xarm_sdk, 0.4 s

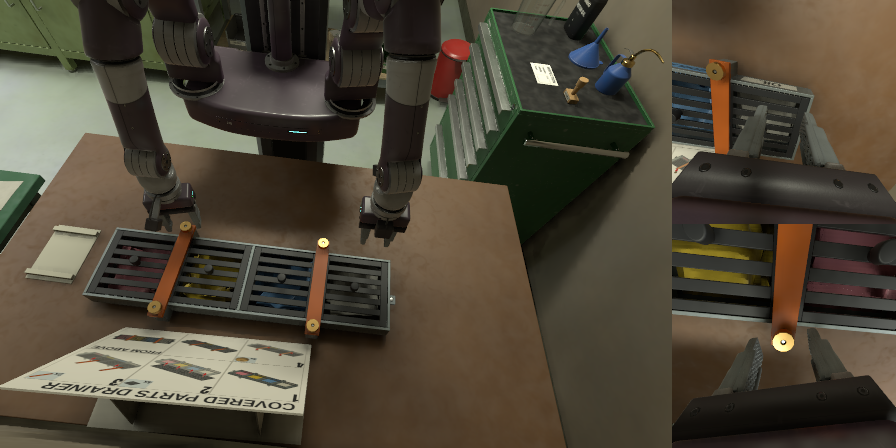R 358 -182 83, 1 0 -100, 27 -96 0, 57. L 383 278 156, 0 0 -100, 0 100 0, 42. Base. Camera 770 166 812, -53 3 -85, -8 99 8
right.set_servo_cartesian([358.3, -182.3, 83.1, 179.9, -0.4, 15.6])
right.set_gripper_position(511)
left.set_servo_cartesian([383.4, 278.0, 155.6, -180.0, 0.0, -180.0])
left.set_gripper_position(382)
base.move(0.0, 0.0, 0.0)

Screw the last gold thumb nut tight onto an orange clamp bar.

right.set_servo_cartesian([357.6, -181.9, 115.7, 179.9, -0.3, 15.7])
right.set_gripper_position(510)
left.set_servo_cartesian([382.7, 278.2, 155.8, -180.0, 0.0, -180.0])
base.move(0.0, 0.1, 0.0)
